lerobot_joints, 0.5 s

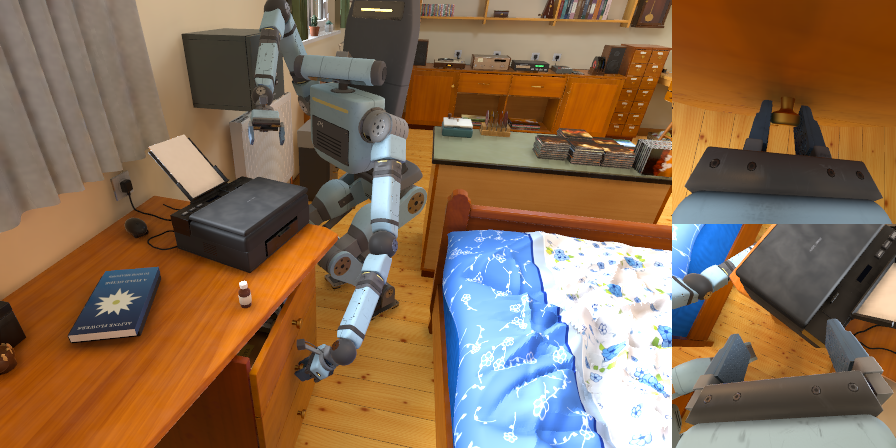R joints 156 -6 -138 114 69 12 -108, 462 125 674, 25 68 -69, 97 -23 12, 94. L joints 23 29 17 37 71 -69 82, 602 614 84, 52 -53 -67, -71 -71 0, 30. Torso joints 97. Camera 978 1384 1102, -47 -73 -50, -85 53 1
{"right_j1.pos": 155.9, "right_j2.pos": -5.6, "right_j3.pos": -137.7, "right_j4.pos": 113.6, "right_j5.pos": 69.5, "right_j6.pos": 12.2, "right_j7.pos": -107.5, "right_grip.pos": 100, "left_j1.pos": 22.9, "left_j2.pos": 28.5, "left_j3.pos": 16.6, "left_j4.pos": 37.4, "left_j5.pos": 70.6, "left_j6.pos": -69.2, "left_j7.pos": 81.5, "left_grip.pos": 31, "t1.pos": 96.5}

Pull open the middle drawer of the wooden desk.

{"right_j1.pos": 155.9, "right_j2.pos": -5.6, "right_j3.pos": -137.6, "right_j4.pos": 113.7, "right_j5.pos": 69.5, "right_j6.pos": 12.1, "right_j7.pos": -107.6, "right_grip.pos": 100, "left_j1.pos": 18.3, "left_j2.pos": 32.7, "left_j3.pos": 20.5, "left_j4.pos": 37.1, "left_j5.pos": 73.7, "left_j6.pos": -73.1, "left_j7.pos": 77.3, "left_grip.pos": 0, "t1.pos": 96.6}
